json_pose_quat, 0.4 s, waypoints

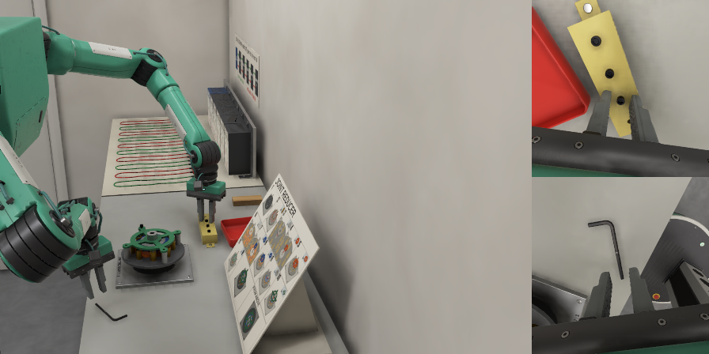R 292 -158 63, 10 9 -99, -78 -61 -13, 22. L 540 273 42, -1 0 -100, -92 38 1, 23. Base. Camera 609 -1414 843, 6 93 -37, 100 -6 1
{"right": {"position": [0.292, -0.158, 0.063], "rotation": [0.062, -0.898, 0.435, -0.026], "gripper": 0.022}, "left": {"position": [0.540, 0.273, 0.042], "rotation": [0.002, 0.556, -0.831, -0.003], "gripper": 0.023}, "base": [0.000, 0.000, 0.000]}

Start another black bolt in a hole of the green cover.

{"right": {"position": [0.292, -0.158, 0.062]}, "left": {"position": [0.539, 0.273, 0.040], "rotation": [0.001, 0.556, -0.832, -0.001], "gripper": 0.000}}
